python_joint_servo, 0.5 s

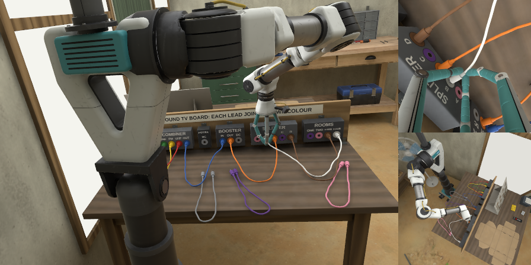R joints 89 42 -121 94 79 -54 -70, 628 -257 62, 13 1 -99, -60 80 -7, 2, tips 0 -10 199, 3 5 200, -4 5 198. Torso joints 486. Base. Camera -498 -338 616, 87 29 -40, 27 -96 -11
arm.servo_j([1.552, 0.734, -2.108, 1.637, 1.383, -0.939, -1.220])
arm.gripper.move(0.002)
arm.move_thumb(0.000, -0.010, 0.199)
arm.move_index(0.003, 0.005, 0.200)
arm.move_middle(-0.004, 0.005, 0.198)
torso.move(0.486)
base.move(0.000, 0.000, 0.000)

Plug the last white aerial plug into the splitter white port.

arm.servo_j([1.546, 0.723, -2.102, 1.618, 1.390, -0.929, -1.237])
arm.gripper.move(0.010)
arm.move_thumb(0.000, 0.005, 0.193)
arm.move_index(-0.015, -0.009, 0.190)
arm.move_middle(0.011, -0.007, 0.191)
base.move(0.000, 0.000, -0.001)
